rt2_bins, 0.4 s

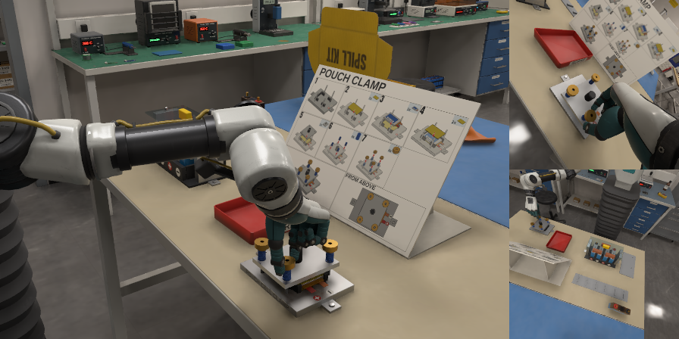R 458 -568 75, -1 0 -100, 91 42 0, 18, tips 17 23 125, 15 66 125, 7 45 69, -10 41 62, -21 40 56. Base. Camera 48 -1098 514, 50 77 -40, 83 -55 -1

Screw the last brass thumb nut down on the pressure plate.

0 128 128 128 128 128 128 237 115 136 128 141 120 128 128 128 128 128 128 128 128 128 128 128 128 128
